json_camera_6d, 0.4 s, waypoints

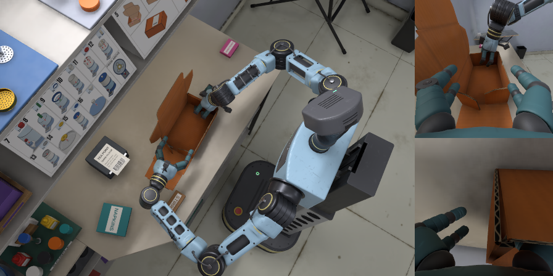R -20 -147 1612, -36 5 93, -45 86 -22, 56, tips 18 -34 117, 19 38 119, -19 34 117, -19 -34 117. L -114 37 1429, 39 -77 50, 89 46 2, 90, tips 19 53 131, 19 -53 131, -19 -53 131, -19 54 131. Base. Camera 1491, 5 -33 -94
{"right": {"position": [-0.020, -0.147, 1.612], "rotation": [0.816, 0.500, 0.290, -0.452, 0.865, -0.219], "gripper": 0.056, "thumb": [0.018, -0.034, 0.117], "index": [0.019, 0.038, 0.119], "middle": [-0.019, 0.034, 0.117], "ring": [-0.019, -0.034, 0.117]}, "left": {"position": [-0.114, 0.037, 1.429], "rotation": [0.248, -0.436, -0.865, 0.885, 0.465, 0.019], "gripper": 0.090, "thumb": [0.019, 0.053, 0.131], "index": [0.019, -0.053, 0.131], "middle": [-0.019, -0.053, 0.131], "ring": [-0.019, 0.054, 0.131]}, "base": [0.000, 0.000, 0.000]}

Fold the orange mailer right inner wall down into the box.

{"right": {"position": [-0.020, -0.148, 1.611], "rotation": [0.816, 0.498, 0.292, -0.453, 0.866, -0.210], "gripper": 0.070, "thumb": [0.018, -0.039, 0.123], "index": [0.019, 0.066, 0.119], "middle": [-0.019, 0.041, 0.125], "ring": [-0.019, -0.041, 0.125]}, "left": {"position": [-0.116, 0.041, 1.429], "rotation": [0.255, -0.428, -0.867, 0.884, 0.467, 0.030], "gripper": 0.090, "thumb": [0.019, 0.053, 0.131], "index": [0.019, -0.053, 0.131], "middle": [-0.019, -0.054, 0.131], "ring": [-0.019, 0.053, 0.131]}, "base": [0.000, 0.000, 0.000]}
